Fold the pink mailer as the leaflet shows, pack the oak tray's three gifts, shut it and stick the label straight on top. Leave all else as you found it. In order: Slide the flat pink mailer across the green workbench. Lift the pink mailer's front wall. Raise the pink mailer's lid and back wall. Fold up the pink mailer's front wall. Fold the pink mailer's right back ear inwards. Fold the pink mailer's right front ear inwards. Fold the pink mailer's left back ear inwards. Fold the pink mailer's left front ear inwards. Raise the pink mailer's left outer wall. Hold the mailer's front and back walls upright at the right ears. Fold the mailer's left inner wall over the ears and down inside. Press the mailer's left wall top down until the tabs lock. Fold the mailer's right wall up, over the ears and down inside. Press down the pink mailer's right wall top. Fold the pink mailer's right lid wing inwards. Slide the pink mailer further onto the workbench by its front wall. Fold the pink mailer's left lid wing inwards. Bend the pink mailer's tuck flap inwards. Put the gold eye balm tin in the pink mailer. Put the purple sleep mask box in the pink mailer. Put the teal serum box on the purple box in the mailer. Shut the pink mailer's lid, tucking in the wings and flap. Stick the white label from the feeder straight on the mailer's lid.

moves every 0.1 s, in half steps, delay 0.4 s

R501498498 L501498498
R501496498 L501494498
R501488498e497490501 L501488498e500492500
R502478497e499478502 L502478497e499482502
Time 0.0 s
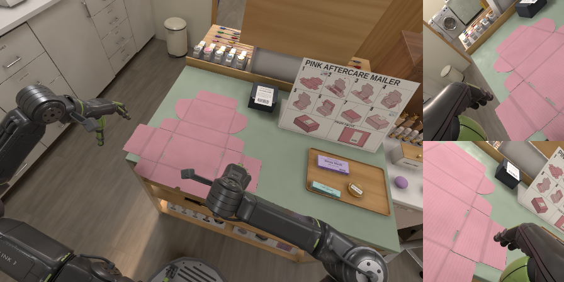C556 R521653309500600500545501589096t515488623i521606624m504606625r487607622l472604602e580617254 L432632344499600499455499411096t515512623i521394624m504394625r487393622l472396602e377620275

R502468497e499468502 L502468497e497472501
R501460498e499460502 L501458498e500464500
R501452498e497456501 L501450498e502456501
R501444498e496452500 L501442498e503448499
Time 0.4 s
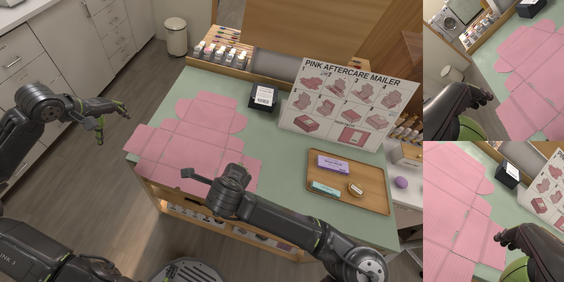C556 R521651309500600499545501589096t515488623i521606624m504606625r487607622l472604602e580614254 L432630344500600499455499411096t515512623i521394624m504394625r487393622l472396602e377618275

R501448498e497454501 L501448498e501452498
R501452498e497454501 L502452497e500456500
R501456498e497456501 L502456497e499460502
R501456498e497456501 L501454498e500460500
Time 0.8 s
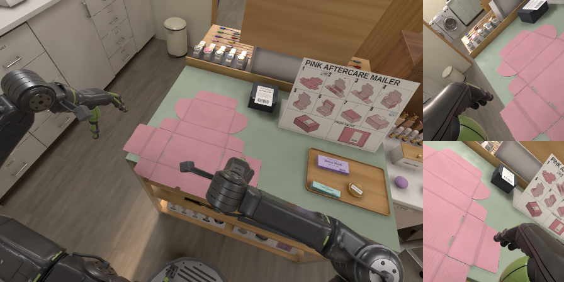C556 R521641309500600499545501589096t515488623i521606624m504606625r487607622l472604602e580605254 L432619344499600499455499411096t515512623i521394624m504394625r487393622l472396602e377608274

R502458497e499460502 L501458498e500462500
R502456497e499460502 L502456497e500460500
R501458498e499460502 L502458497e499462502
R501456498e497458501 L501454498e499460502
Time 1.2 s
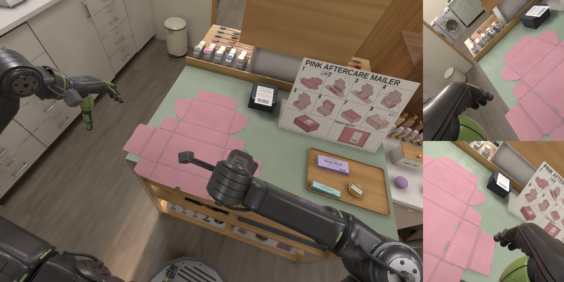C556 R521631309500600499545501589096t515488623i521606624m504606625r487607622l472604602e580595254 L432610344500600499455499411096t515512623i521394624m504394625r487393622l472396602e377598274

R499458497e497458501 L501458498e499462502
R500456496e497458501 L502456497e500460500
R502460497e499460502 L500458496e498462499
R502458497e499458502 L500456496e497462501
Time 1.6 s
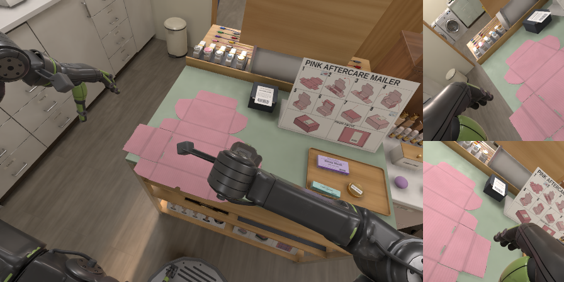C556 R521623309500600499545501589096t515488623i521606624m504606625r487607622l472604602e580587254 L432601345500600499455499411096t515512623i521394624m504394625r487393622l472396602e377590274

R501456498e497456501 L502454497e499460502
R499456497e497458501 L501456498e500460500
R500460496e497462501 L501458498e500462500
R500460496e499462502 L500458496e500464500
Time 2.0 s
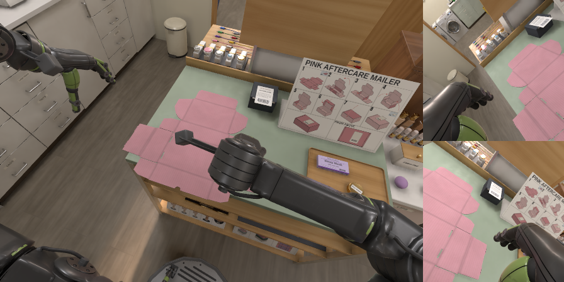C556 R521614309500600499545501589096t515488623i521606624m504606625r487607622l472604602e580578254 L432592344500600499455499411096t515512623i521394624m504394625r487393622l472396602e377581274

R502458497e499460502 L500458496e499464502
R502456497e499458502 L502456497e499462502
R502460497e499460502 L502460497e497462501
R501468498e500464504 L502468497e494470501
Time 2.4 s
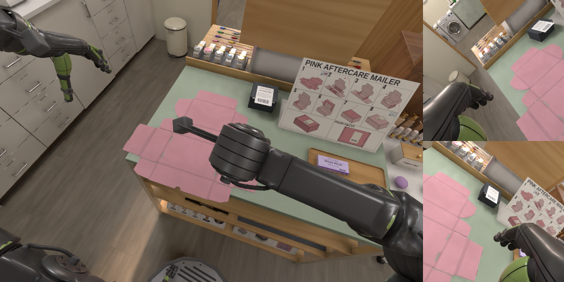C556 R521605309500600499545501589096t515488623i521606624m504606625r487607622l472604602e580569254 L432584345499600499455499411096t515512623i521394624m504394625r487393622l472396602e377572274

R499480497e498476503 L500478496
R500490496
hold
L500494496
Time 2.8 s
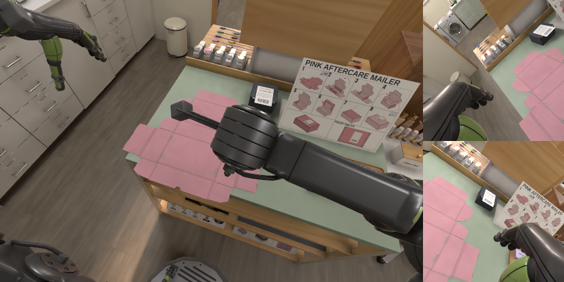C556 R521597309500600499545501589096t515488623i521606624m504606625r487607622l472604602e580561254 L432576345500600499455499411096t515512623i521394624m504394625r487393622l472396602e377564274

hold
hold
hold
B500504502
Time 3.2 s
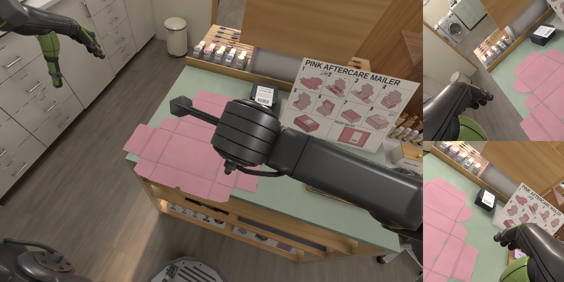C556 R521596309500600499545501589096t515488623i521606624m504606625r487607622l472604602e580559254 L432575345500600499455499411096t515512623i521394624m504394625r487393622l472396602e377563275

B501514507
B502526512
B503536517
B503543521
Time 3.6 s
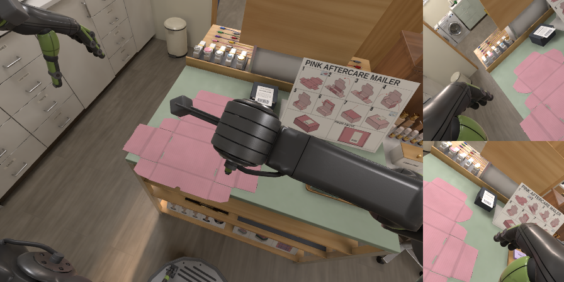C556 R521596309500600499545501590096t515488623i521606624m504606625r487607622l472604602e580559255 L432575345499600499455499410096t515512623i521394624m504394625r487393622l472396602e376563275

B503548524
B503549524
B504548523
B503543521
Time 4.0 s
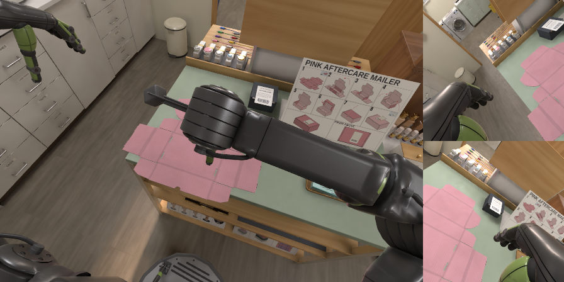C556 R504596318500600499540501592096t515488623i521606624m504606625r487607622l472604602e565559266 L413575349499600499460499408096t515512623i521394624m504394625r487393622l472396602e361564276

B502536518
B502527514
B502516508
hold
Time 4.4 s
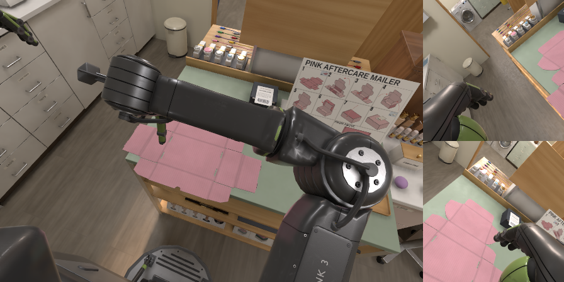C556 R478596329500600499534501594096t515488623i521606624m504606625r487607622l472604602e543559281 L385575354500600499466499406096t515512623i521394624m504394625r487393622l472396602e339563277

hold
hold
hold
hold
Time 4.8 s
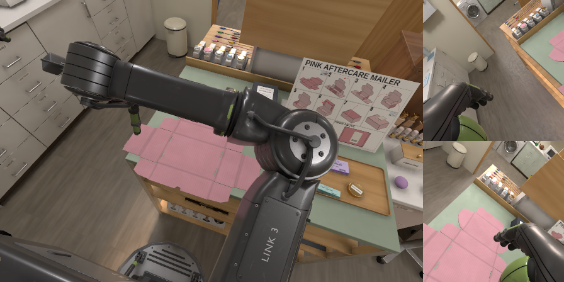C556 R468596333500600499531501595096t515488623i521606624m504606625r487607622l472604602e535559287 L374575355500600499469499405096t515512623i521394624m504394625r487393622l472396602e330563277

hold
hold
hold
hold
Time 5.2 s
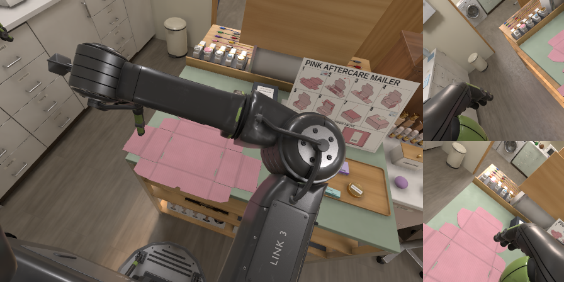C556 R469596332500600499531501595096t515488623i521606624m504606625r487607622l472604602e535559287 L375574354499600499469499405096t515512623i521394624m504394625r487393622l472396602e330563277

R503498495t502501500i500502499 L503496495
Rt527518502i501506497m500506499r500502499 L499498497
Rt554548492i503523487m500519496r499511496l498503498
Rt555575473i505533479m500533488r497525488l495507495
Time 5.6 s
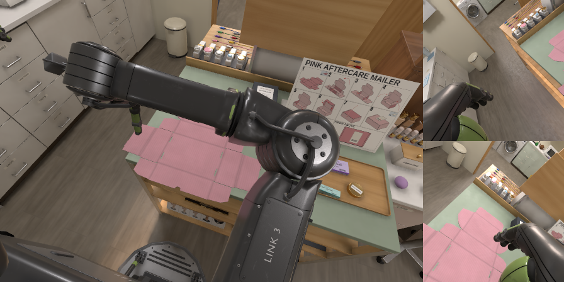C556 R469596333500600499531501595096t515488623i521606624m504606625r487607622l472604602e535559287 L375575355500600499469499405096t515512623i521394624m504394625r487393622l472396602e330563277

Rt523587456i505532475m500533484r496528484l491514489
Rt488570460i503520481m501521486l491515486
Rt477539477i501507492m501510491r498510491l493511489
Ri500504495m500507492r499507492
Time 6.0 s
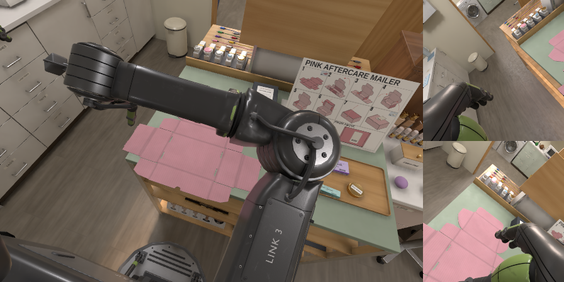C556 R468596332500600499531501595078t570533615i524625615m504627621r486620617l470606601e534559287 L375575355500600499469499405096t515512623i521394624m504394625r487393622l472396602e330563277

Rt492505498r499506493
Rm500503497l500501499 Lt502499500i500498499
R501498498 Lt527482502i501494497m500494499r500498500
Lt554452492i503477487m500480496r499489496l498497498
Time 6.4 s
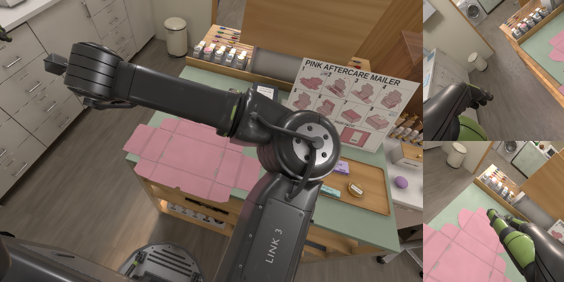C556 R469596332500600499531501595028t559602575i526641601m505650605r483641601l461620590e535559287 L375575355500600499469499405096t515512623i521394624m504394625r487393622l472396602e330563277

Rt501500500 Lt555425473i505467479m500467488r497476488l495493495
Rl500500499 Lt523413456i505468475m500467484r496474484l491486489
Rt499500500 Lt487430460i503480481m501479486r496475481l491485486
Li501493492m501490491l493489489
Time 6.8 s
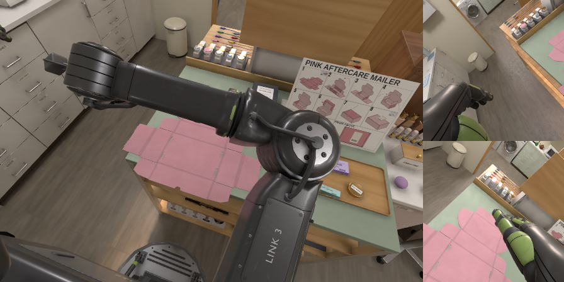C556 R468596333500600499531501595028t556604574i526641600m504653602r482645597l461620589e534559287 L375575355500600499469499405091t546493625i522388622m504385624r487389621l471395602e330563277

Rl499503497 Li500496495m500493492r499493493
Rl499504495 Lt492495498m500495495
Rl499504495 Ll500499499
R497502493498500503500
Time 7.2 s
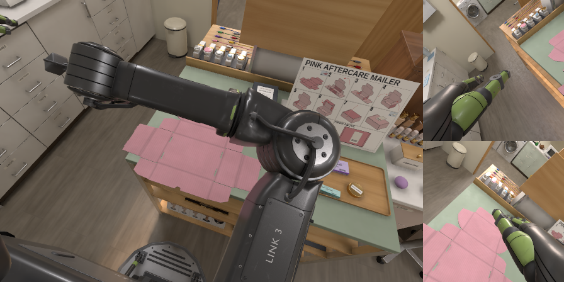C556 R469596333500600499531501595028t556604574i526641600m504653602r482645597l461618591e534559287 L375575355500600499469499405031t563401577i526359600m505352607r483357600l462381591e330563277

R489508491495500511500 Lt502500500
R481514486490500520500e504514505 Lt501500500l500500499
R471520479486500529500e508520505
R460522470481500538500e510528506 Lt498499500
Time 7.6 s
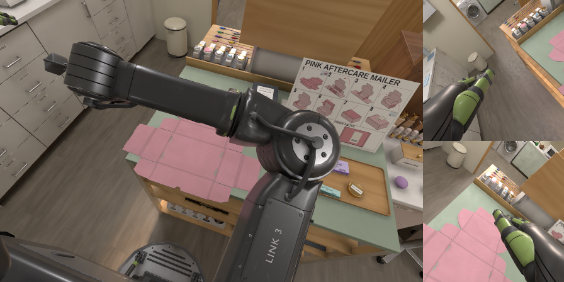C556 R468596332499600499531501595028t555604574i526641600m504653602r482645597l461621588e535560287 L375575355500600499469499405029t556396575i526359600m504347602r482355598l461380589e330563277

R451522462474502545500e515538507 Ll499497496
R445518456469506554500e515542507
R438510449462510561500e520550506 Lt501500500l499497496
R433496441453514567500e523560505 Ll499496495
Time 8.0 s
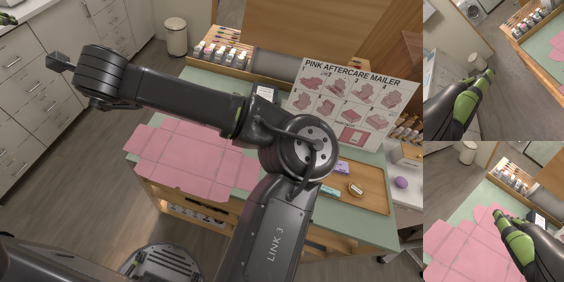C556 R461601328479597489529517594028t555604574i526642600m504653602r482645597l461621588e537564288 L375575355500600499469499405029t557397574i526359600m504347602r482355598l461382591e330563277

R435478438444518574500e525566502
R441458439434522579500e528572497
R451438446423526581500e525580494 Lt499500500
R467420455411528581500e523584491
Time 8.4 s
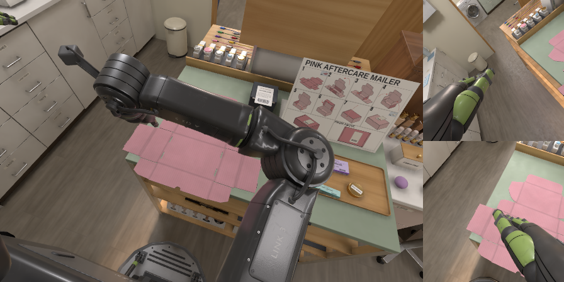C556 R446602317439573467520554582028t555604574i526642599m504653602r482645597l461621588e541575289 L375575355500600499469499405029t557397574i526359600m504347602r482355598l461380589e330563277

R488404474401528582500e525586483
R509392501398528580500e523586479
R530386535400530579500e517578477
R553390562402528577500e516572475
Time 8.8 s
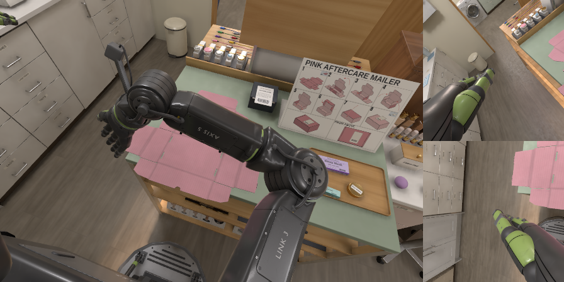C556 R433587306408504461488592538028t555604574i526642599m504653602r482645597l461621588e547591288 L375575355500600499469499405029t556396574i526359600m504347602r482355598l461379588e330563277

R578404582399526578500
R601426599396524579500
R620454609395520580500
R636486614395518585500l500499500
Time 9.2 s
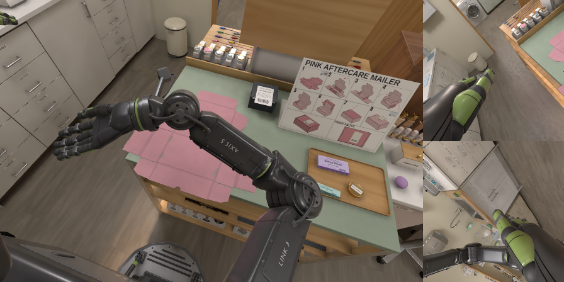C556 R439562314422437505438576480028t555604574i526642599m504653602r482645597l461621588e551606283 L375575355500600499469499405029t556396574i526358600m504347602r482355598l461379588e330563277

R646522613393516587500
R649556606396514586500
R646588592400512588500i501503497l499504495
R640616574403514590500
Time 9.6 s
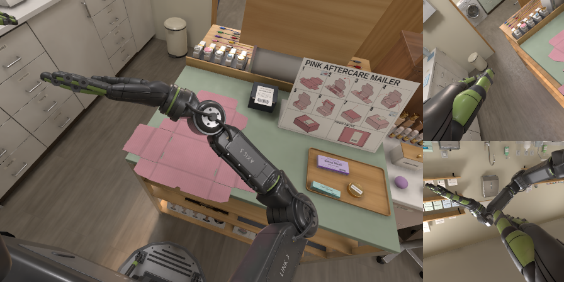C556 R465551339470434569408501460028t555604574i526642599m504653602r482645597l461621588e554620276 L375575355500600499469499405029t556396574i526358600m504347602r482355598l461379588e330563277

R630638553407516588500
R615650532411516586500e503544450
R601658509414518583500e506536449
R586660488419522579500i500499500e503536450 Ll500501500
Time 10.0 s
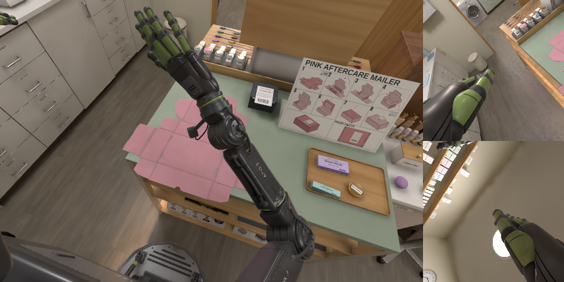C556 R497572361503494600432427497030t555604574i527644597m505653602r482645597l461620589e555632266 L375575355500600499469499405029t556396574i526358599m504347602r482355598l461379588e330563277

R569658470424522572500
R555650454427524567500i500499500
R543634442432524559500 Ll499496495
R545604441444522529500
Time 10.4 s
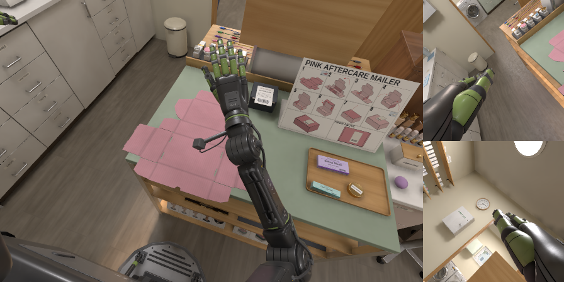C556 R518608363499556583487418555030t555604574i527644596m505653602r482645597l461621588e556641254 L375575355500600499469499405029t556396574i526358599m504347602r482355598l461379588e330564277

R552572443455518496500e512498477
R555550447464514482500e510496485
R549540448467510481500e510496488 Li501497497
R543534451470508484500e512494489
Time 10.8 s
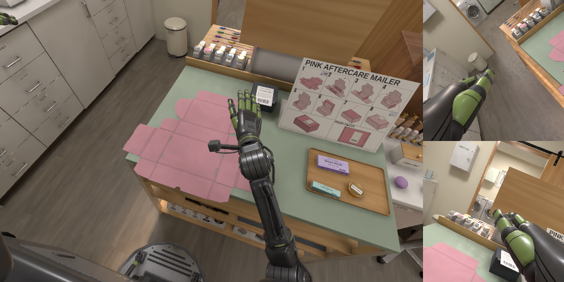C556 R528637351482585549525456586029t555604574i527643597m505653602r482645597l461621588e557646245 L375575355500600499469499405029t556396574i526358599m504347602r482355598l461380589e330564277

R536526454475506487500e509494489
R530520460479506489500e508496491
R523514467482504491500e505496496
R518510476488502493500e504498498
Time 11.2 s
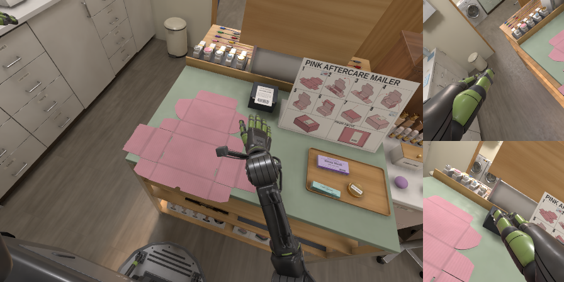C556 R539648339496596528529475592029t555604574i527643596m505653602r482645597l461621588e559645241 L375575355500600499469499405030t556396574i527356597m504347602r482355598l461380588e330564278

R512506484493502496500
hold
R502498497498500499500
hold
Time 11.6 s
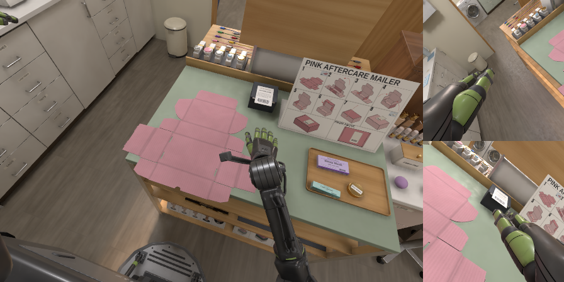C556 R544651332503599515530485594029t555604574i527643596m505653602r482645597l461621588e560644239 L375575355500600499469499405030t556396574i527356596m504347602r482355598l461379588e330563277

hold
hold
hold
R500496496
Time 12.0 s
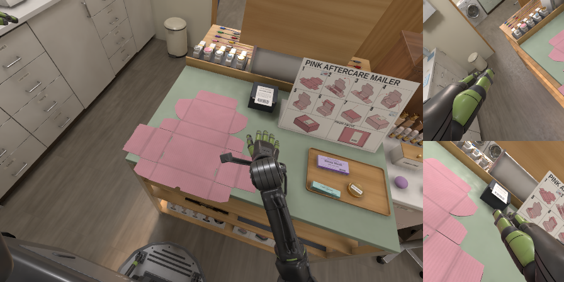C556 R545652331505599513530486594029t555604574i527643596m505653602r482645597l461621588e560644239 L375575355500600499469499405030t556396574i527356596m504347602r482355598l461379588e330563277

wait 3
Rl500499500e486510503
Re466528509
R502498497e448542515
Rl499504495e440544517
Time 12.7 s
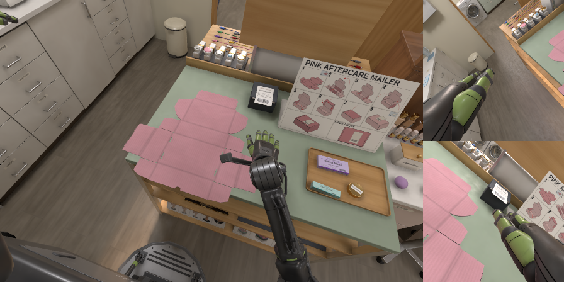C556 R545652331505599513530486594029t555604574i527643596m505653602r482645597l461621588e561644239 L375575355500600499469499405030t556396574i527356596m504347602r482355598l461379588e330563277

Re436538519
Re435534521
R502502497e437530522
R502500497500502500500e457518516
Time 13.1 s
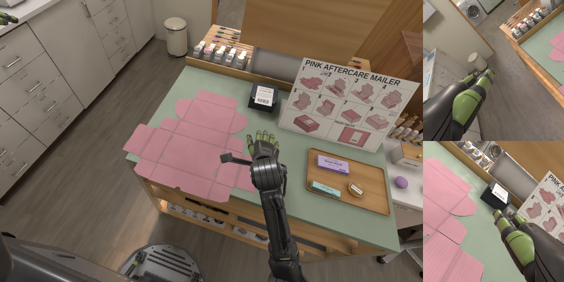C556 R545652331504599513530486594029t555604574i527643596m505653602r482645597l461618591e551652242 L375575355500600499469499405030t556396574i527356596m504347602r482355598l461379588e330564277

hold
hold
hold
L502498497l500501500
